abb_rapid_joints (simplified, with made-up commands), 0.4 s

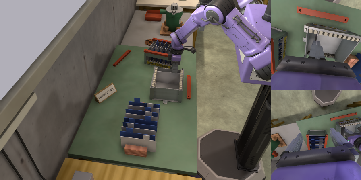R joints 135 76 70 139 73 121 -159, 320 -240 292, 0 0 -100, 0 100 0, 94. L joints 133 -14 35 96 -15 -47 69, 438 -25 104, 0 0 -100, -3 100 0, 1. Torso joints 766. Base. Camera 406 1103 944, 17 -73 -66, -98 -21 -2
T_ROB_R: MoveAbsJ [134.8,76.2,70.4,139.1,73.4,121.2,-158.8], v10, fine, tool0;
T_ROB_R: g_MoveTo 94.0;
T_ROB_L: MoveAbsJ [132.6,-13.9,35.0,96.2,-14.6,-46.9,69.0], v10, fine, tool0;
T_ROB_L: g_MoveTo 0.8;
Set_torso [765.5];
Set_base [0.0,0.0,0.0];

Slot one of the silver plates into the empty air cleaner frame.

T_ROB_L: MoveAbsJ [132.6,-14.1,35.0,96.4,-14.7,-46.6,69.1], v10, fine, tool0;
T_ROB_L: g_MoveTo 12.8;
